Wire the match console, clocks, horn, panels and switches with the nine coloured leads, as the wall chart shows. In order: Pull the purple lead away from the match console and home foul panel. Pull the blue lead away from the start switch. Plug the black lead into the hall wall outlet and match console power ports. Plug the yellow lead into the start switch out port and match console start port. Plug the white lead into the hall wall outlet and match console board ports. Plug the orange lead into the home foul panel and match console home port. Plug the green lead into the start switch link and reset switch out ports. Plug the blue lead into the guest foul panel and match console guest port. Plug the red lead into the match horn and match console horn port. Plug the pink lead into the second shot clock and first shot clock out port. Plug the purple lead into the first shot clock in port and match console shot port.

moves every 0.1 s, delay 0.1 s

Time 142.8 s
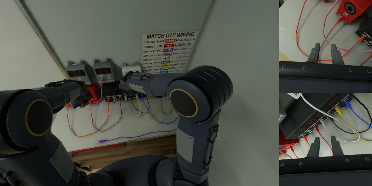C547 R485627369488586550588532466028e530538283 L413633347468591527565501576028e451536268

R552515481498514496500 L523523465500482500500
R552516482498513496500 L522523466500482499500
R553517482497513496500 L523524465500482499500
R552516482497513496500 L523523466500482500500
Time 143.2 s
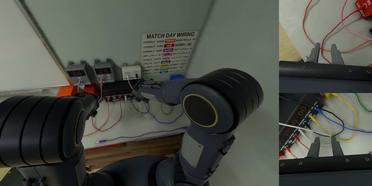C547 R508634361503588548581526447028e535536277 L422643332462591518542500591028e467538267

R553515482497514496500 L523523465500482500500
R553515481497514496500 L523524466500482500500
R552516481497514496500 L521526468500482499500
R552516481497514497500 L516527474499482499500
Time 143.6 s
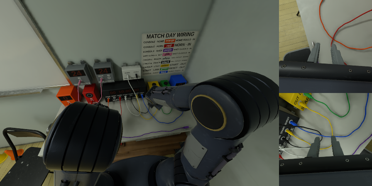C547 R530641354517589542570519431028e537535275 L432654317458590507516500599028e482544266

R550515482497513497500 L510528484499483499500
R552516481497514497500 L506527490500485500500
R551516481497513497500 L502519495500490500500
R552516479496514497500 L500512497500495499500
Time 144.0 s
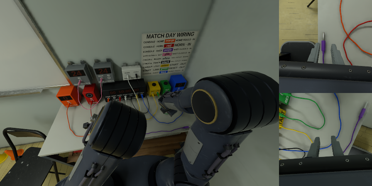C547 R553648346528590533555513417028e538535276 L437666309458590496490500600028e491551273

R551515480496514498500
R548515481496513498500 L500500500500500500500
R546517482496513498500
R537520485497513498500
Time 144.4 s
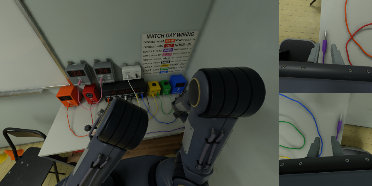C547 R576656337537591521536506407028e539537284 L437669309458591493485500599028e491553276

R524525489497513499500 L499499499
R512525493497510499500
R504519496498507499500
R500511498499504500500
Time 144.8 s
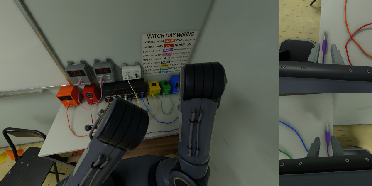C547 R587666332541591509519501402028e538544300 L437669309458591493485500599028e491553276

hold
hold
hold
hold
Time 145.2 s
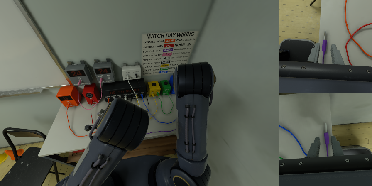C547 R587669332541591506515500401028e537546304 L437669308458591493485500599028e491553276

R499499499
R498499499 L498500500
hold
hold
hold
